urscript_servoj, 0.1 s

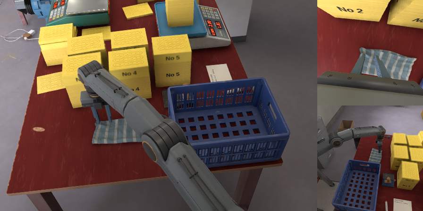R joints -33 61 38 -1 79 32, 778 436 44, 3 0 -100, 1 -100 0, 38. Torso joints 478. Camera -119 242 1082, 67 -3 -74, -10 -99 -5
servoj([-0.5683, 1.0679, 0.6654, -0.0171, 1.3788, 0.5632])
rq_move(179)
set_torso([0.478])

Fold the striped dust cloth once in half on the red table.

servoj([-0.5702, 1.0758, 0.6546, -0.0170, 1.3820, 0.5634])
